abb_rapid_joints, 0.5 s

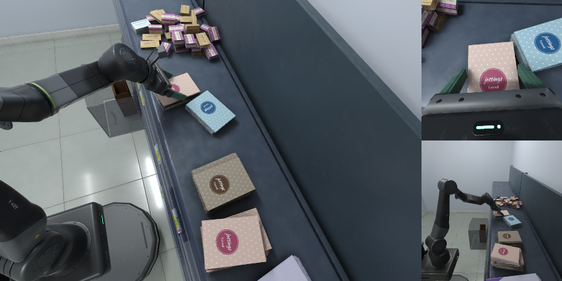R joints -49 30 86 -45 37 68, 570 370 43, 67 12 -73, 18 -98 0, 104. Torso joints 485. Camera 461 -122 603, 25 39 -89, 93 -35 11
MoveAbsJ [-48.9,29.7,85.6,-44.9,37.4,68.3], vmax, fine, tool0;
g_MoveTo 104.2;
Set_torso [485.4];

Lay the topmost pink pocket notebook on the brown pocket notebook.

MoveAbsJ [-48.6,30.5,87.1,-47.0,35.6,70.8], vmax, fine, tool0;
g_MoveTo 110.0;
